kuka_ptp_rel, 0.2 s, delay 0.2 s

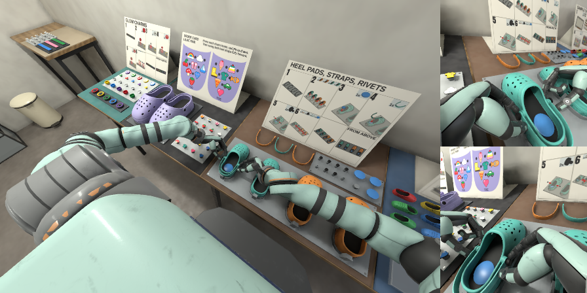R joints 56 21 -82 99 33 -47 135, 351 154 38, -30 74 -60, 94 15 -29, 11, tips 12 22 105, 13 54 105, 5 37 56. L joints 3 63 -25 108 112 -49 32, 351 241 39, -32 -74 -59, -94 17 29, 9, tips 12 -24 105, 13 -54 105, 6 -37 56. Torso joints 290. Base. Camera 93 45 594, 43 35 -83, 57 -82 -4

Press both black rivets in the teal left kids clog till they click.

R: PTP_REL {A1 -0.27, A2 0.50, A3 0.03, A4 0.56, A5 -0.16, A6 -0.04, A7 -0.03}
R: GRIP(13.8)
R: SET_thumb({thumb_x 0.0, thumb_y 1.1, thumb_z 0.8})
L: PTP_REL {A1 -0.36, A2 0.14, A3 0.35, A4 -0.22, A5 0.64, A6 -0.19, A7 -0.67}
L: GRIP(11.9)
